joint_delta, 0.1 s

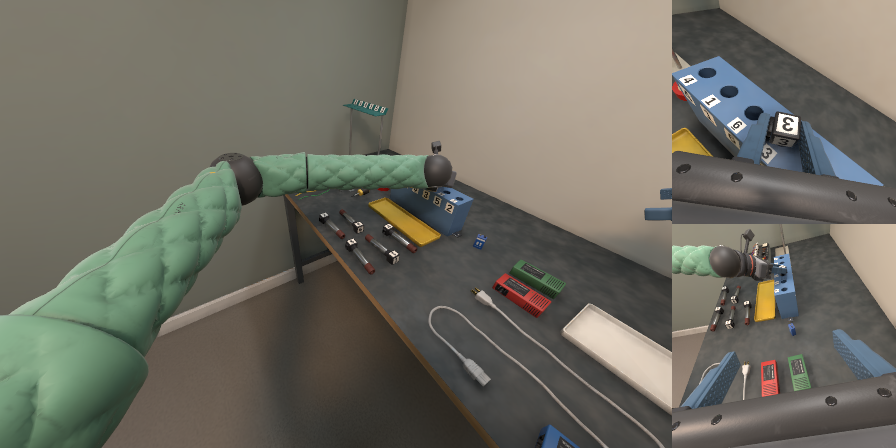R joints -8 59 47 125 -80 80 -16, 555 -563 299, 68 53 -51, 62 -79 0, 110. L joints 88 7 -93 85 -148 58 74, 922 -288 153, 79 -34 -50, -39 -92 0, 34. Torso joints 558. Camera 147 0 531, 80 6 -60, 7 -100 -1

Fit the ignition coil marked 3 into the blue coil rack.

R500500501500500500500500 L495500499500493498503490 T501
